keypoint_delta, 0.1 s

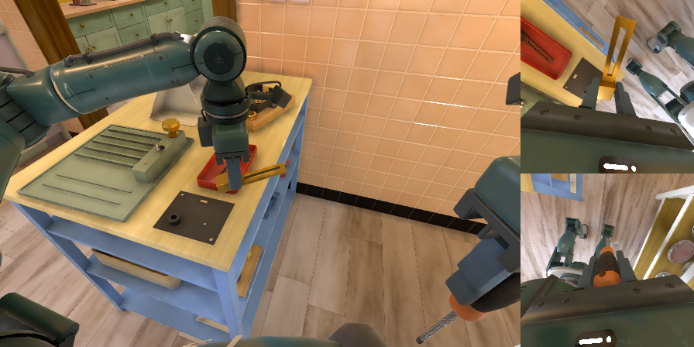R 189 206 92, 0 100 -1, 100 0 10, 33. L -46 300 329, 1 100 1, 15 1 -99, 28. Base. Head 19 42. Camera 473, 0 67 74, 100 0 0

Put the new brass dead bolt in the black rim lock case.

R499500500534499503468499497 L499499500496500528505501473 B503484510 E499500
